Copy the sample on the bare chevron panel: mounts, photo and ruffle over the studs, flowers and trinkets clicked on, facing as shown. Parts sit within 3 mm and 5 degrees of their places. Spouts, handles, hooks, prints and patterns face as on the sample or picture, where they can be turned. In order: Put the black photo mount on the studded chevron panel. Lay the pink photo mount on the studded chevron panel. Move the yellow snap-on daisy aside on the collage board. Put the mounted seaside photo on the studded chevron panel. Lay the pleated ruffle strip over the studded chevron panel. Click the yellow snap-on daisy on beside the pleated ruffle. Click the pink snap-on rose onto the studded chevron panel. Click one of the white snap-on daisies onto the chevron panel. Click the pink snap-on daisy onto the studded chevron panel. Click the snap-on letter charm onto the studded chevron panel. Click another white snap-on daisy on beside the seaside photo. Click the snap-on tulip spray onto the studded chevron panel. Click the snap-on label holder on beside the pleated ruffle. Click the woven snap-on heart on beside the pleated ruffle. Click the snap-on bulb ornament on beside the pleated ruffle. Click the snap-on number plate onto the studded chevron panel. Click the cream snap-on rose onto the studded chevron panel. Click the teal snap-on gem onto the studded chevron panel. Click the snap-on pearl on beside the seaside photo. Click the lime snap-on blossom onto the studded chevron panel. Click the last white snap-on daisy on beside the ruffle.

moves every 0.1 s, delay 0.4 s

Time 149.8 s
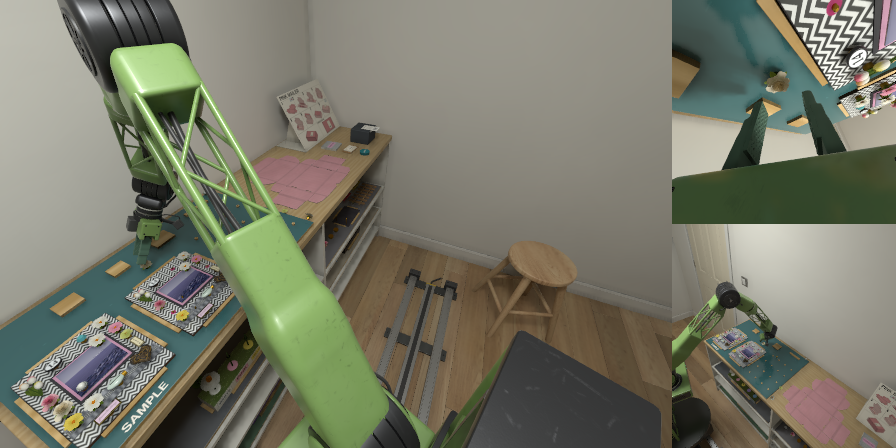C539 R355657396468587462562490423046e428513368

R502501502511514488500
R502501502511513488500
R502501502509510491500
R501500501505506495500
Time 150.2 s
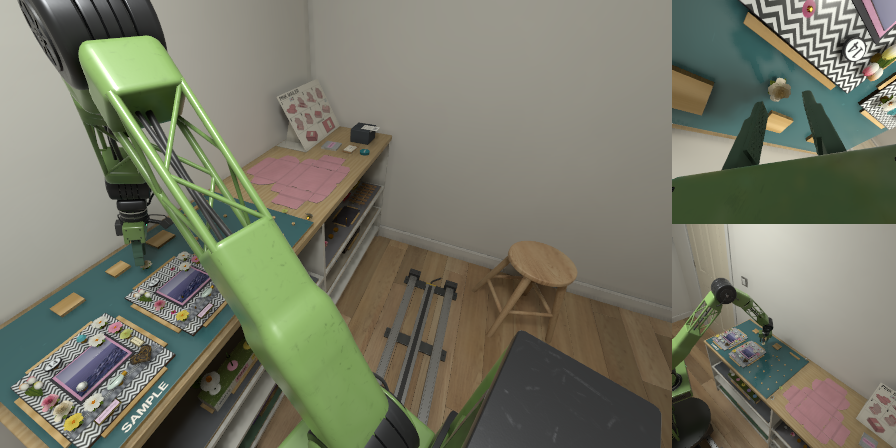C539 R356658397484597482542490410046e425510359

R501499501502503498500
R500500500
hold
hold
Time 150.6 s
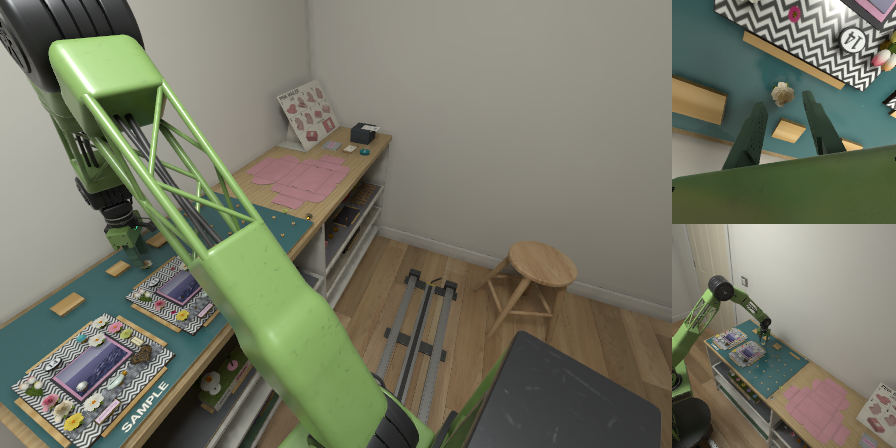C539 R357659398498600498524499403046e421510353

hold
R500505500500501500500
R500511500500502500500
R500515500
